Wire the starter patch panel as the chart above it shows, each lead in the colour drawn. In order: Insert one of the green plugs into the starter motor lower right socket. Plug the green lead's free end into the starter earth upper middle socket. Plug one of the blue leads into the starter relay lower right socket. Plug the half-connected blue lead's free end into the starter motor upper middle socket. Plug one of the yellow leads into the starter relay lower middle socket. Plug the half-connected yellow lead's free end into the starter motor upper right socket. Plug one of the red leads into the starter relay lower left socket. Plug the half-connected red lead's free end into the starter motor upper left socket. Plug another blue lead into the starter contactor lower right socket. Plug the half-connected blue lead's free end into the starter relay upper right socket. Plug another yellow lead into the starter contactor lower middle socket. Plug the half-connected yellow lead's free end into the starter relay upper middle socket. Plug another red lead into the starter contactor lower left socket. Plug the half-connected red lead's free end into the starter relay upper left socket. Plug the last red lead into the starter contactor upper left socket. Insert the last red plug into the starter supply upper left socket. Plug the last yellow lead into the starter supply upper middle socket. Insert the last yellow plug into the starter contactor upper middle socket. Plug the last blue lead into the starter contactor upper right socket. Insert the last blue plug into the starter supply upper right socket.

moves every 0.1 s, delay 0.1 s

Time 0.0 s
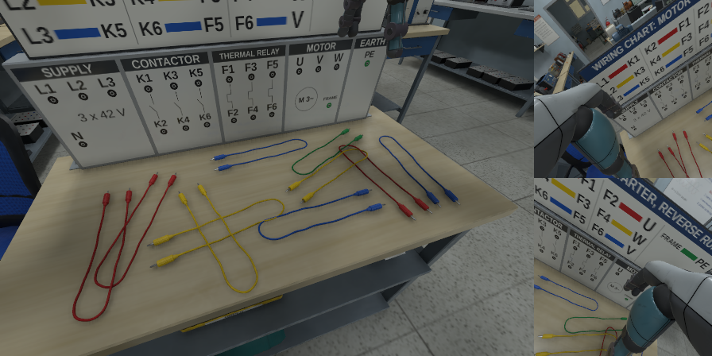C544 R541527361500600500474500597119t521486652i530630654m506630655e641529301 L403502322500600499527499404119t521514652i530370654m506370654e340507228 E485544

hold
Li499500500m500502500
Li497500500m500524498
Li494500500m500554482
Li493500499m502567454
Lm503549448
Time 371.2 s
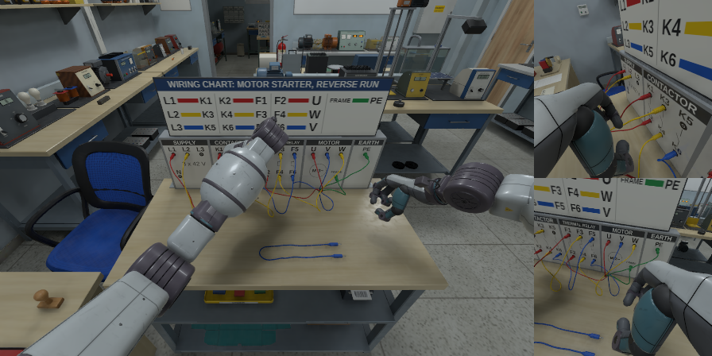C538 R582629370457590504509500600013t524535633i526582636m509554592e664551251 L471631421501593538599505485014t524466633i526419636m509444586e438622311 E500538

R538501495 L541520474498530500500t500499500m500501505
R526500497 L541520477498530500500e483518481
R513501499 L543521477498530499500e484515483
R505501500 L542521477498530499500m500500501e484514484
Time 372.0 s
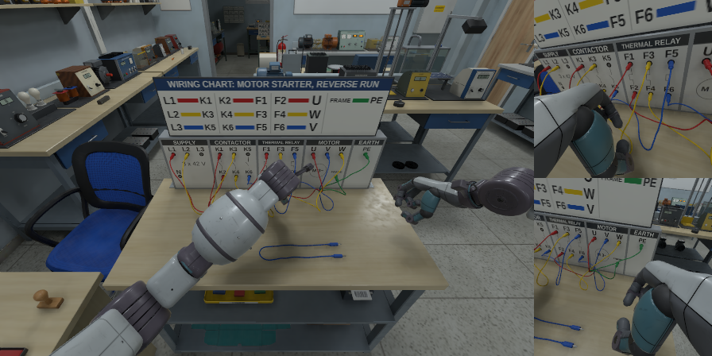C538 R598629367457590504509500600013t524535633i526582636m509554592e666551239 L510648398527595518548503412012t524465633i526418636m509445593e424637295 E500538

L544521477499530499500e492503495
L544520477499530499500
L545520477499531500500
L545520478499531500500
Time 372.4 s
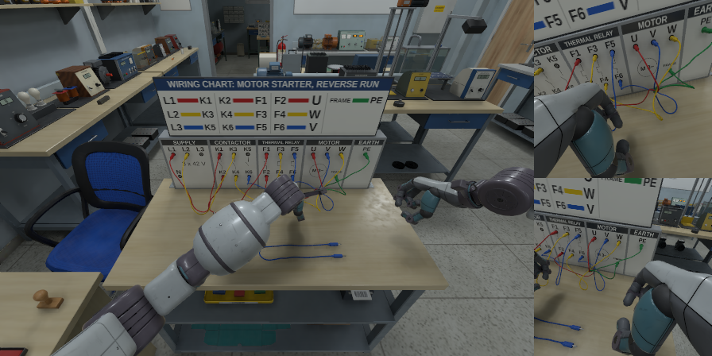C538 R598629367458590504509500600013t524535633i526582636m509554592e666551239 L529657388531595504507502400012t524465633i526418636m509445593e423637294 E500538

L546524477499529500500
L545529477499526500500e510497505
L540535480499519500500e513501502
L531538485499512499500e514505497
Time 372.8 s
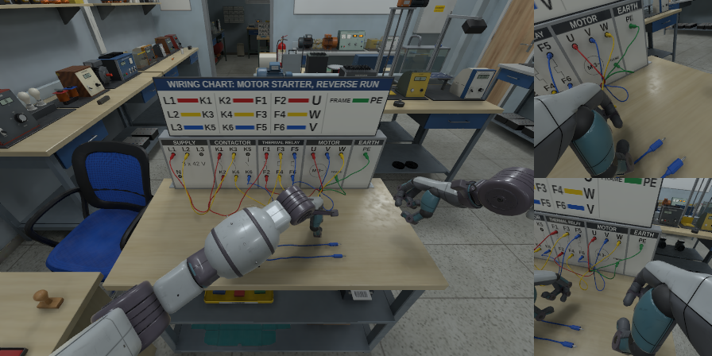C538 R598629367458590504509500600013t524535633i526582636m509554592e666551239 L546668378529595492471500404012t524465633i526418636m509445593e427636296 E500538

L519536490499506499500
L509527496500503499500
L503516499
hold
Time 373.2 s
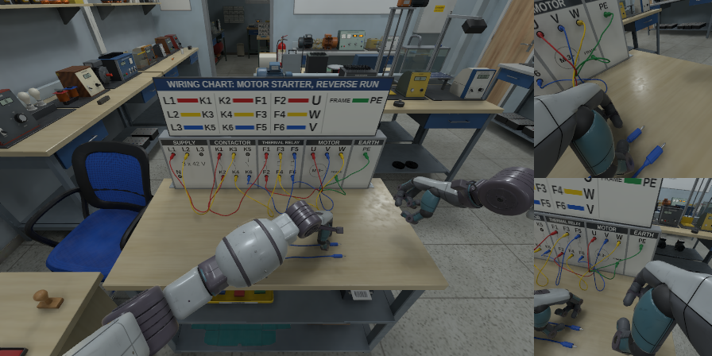C538 R598629367458590504509500600013t524535633i526582636m509554592e666551239 L552680375529595489465500406012t524465633i526418636m509445593e430639294 E500538

hold
hold
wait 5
L505502500500499500500
L509505500500498500500
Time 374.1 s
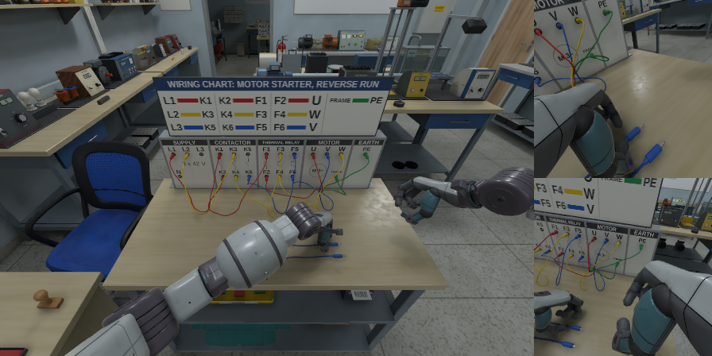C538 R598629367457590504509500600013t524535633i526582636m509554592e666551239 L552680376529595489465500406012t524465633i526418636m509445593e431639293 E500538

L509509500500498500500
L506511501500498500500
L503510501
L501508500
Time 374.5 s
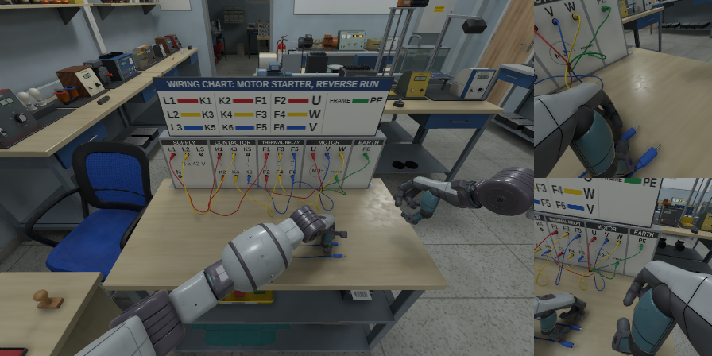C538 R597629367457590504509500600013t524535633i526582636m509554592e666551239 L555684376529595490468500405012t524465633i526418636m509445593e434640293 E500538

hold
hold
hold
hold
L500503500
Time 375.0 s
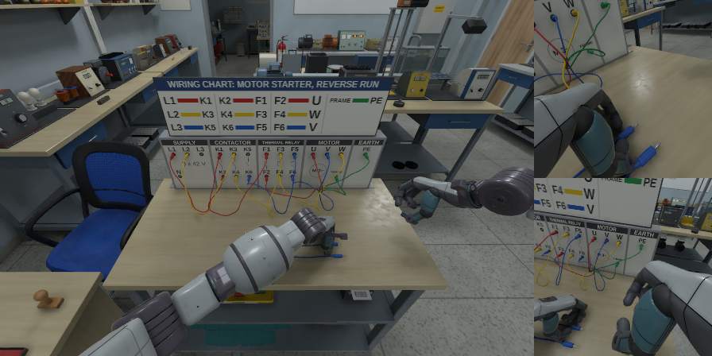C538 R598629367457590504509500600013t524535633i526582636m509554592e666551239 L555685376529595490468500405012t524465633i526418636m509445593e435641292 E500538

L500504500
L500500500
Li500501500
hold
hold
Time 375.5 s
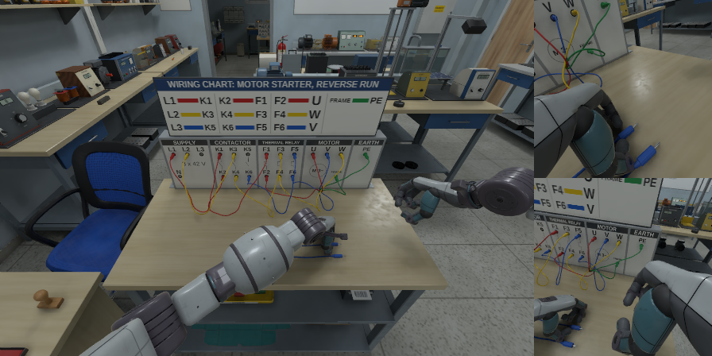C538 R598629367457590504509500600013t524535633i526582636m509554592e666551239 L555685376529595490468500405012t524465633i526419635m509445593e435641292 E500538

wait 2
L500501500
L500502500
Lt500501501
hold
Lt500501501
hold
Lt500499500i500502500
Lt500496500i501505500
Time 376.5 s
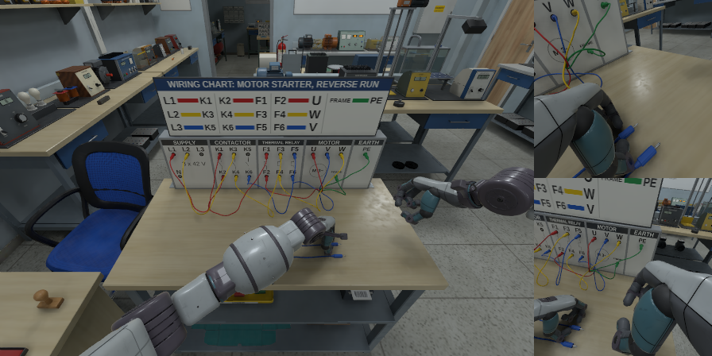C538 R598629367457590504509500600013t524535633i526582636m509554592e666551239 L555685376529595490468500405011t524464633i526420635m509445593e435641292 E500538

hold
Li501505500
Li500505500
Lt499498500i500505500
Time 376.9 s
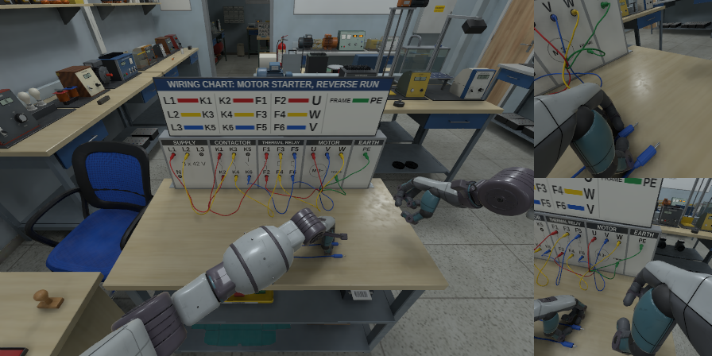C538 R598629367457590504509500600013t524535633i526582636m509554592e666551239 L555685376529595490468500405005t525461633i527426635m509445593e435641292 E500538

Lt499497500i500505500
Lt499501501i500501500
Lt500495498i501505497m500500498
Lt501489495i502511493m500501496
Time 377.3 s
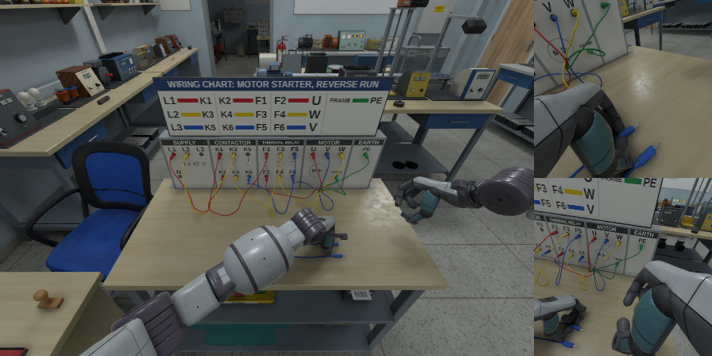C538 R598629367457590504509500600013t524535633i526582636m509554592e666551239 L555685376529595490468500405002t524460633i527429636m509445592e435641292 E500538

Lt502484493i503515491
Lm500500496
Lt503484493i503514493m500500496
Lt502488495i502511495m500500496
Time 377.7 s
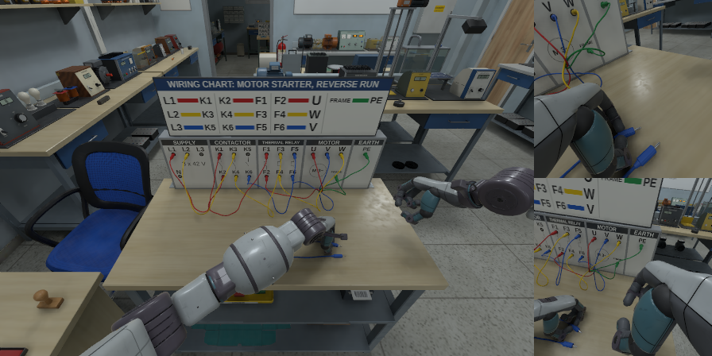C538 R598629367457590504509500600013t524535633i526582636m509554592e666551239 L555686376529595490468500405000t524457632i528431634m509446588e435641292 E500538

Lt502493497i501507497m500500496
L500500500t502492497i501508496m500500496
L499494500t503490496i502509495m500500496
L497485500500499500500t502488495i502511494m500500496
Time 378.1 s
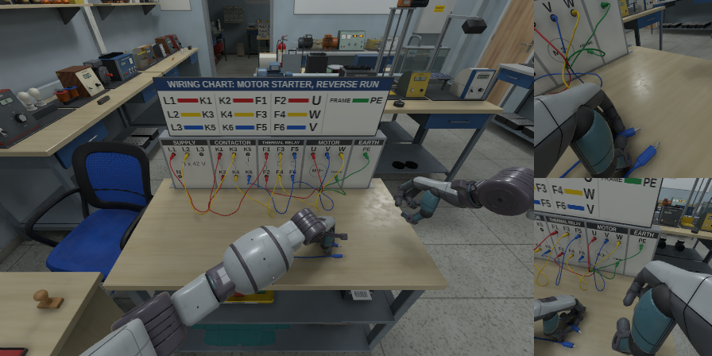C538 R598629367457590504509500600013t524535633i526582636m509554592e666551239 L555685376529595490468500405000t524457632i527431635m509446583e435641292 E500538

L492475500499497501500t502492497i502508496m500500497
L487469500498495501500t502494498i501506497m500499498
L481467502496492501500m500498498
L478468503494489502500t502492497i501508496e493492508
